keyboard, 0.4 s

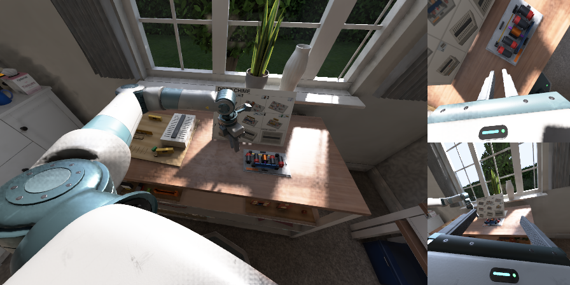R 499 338 -99, -17 7 98, 91 38 13, 128. L 102 543 430, 24 97 -2, 48 -14 -86, 22. Base. Head 30 50. Camera 652, 0 76 65, 100 0 0

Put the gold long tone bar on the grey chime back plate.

L> a91 r5 w32 k2 q22 j6
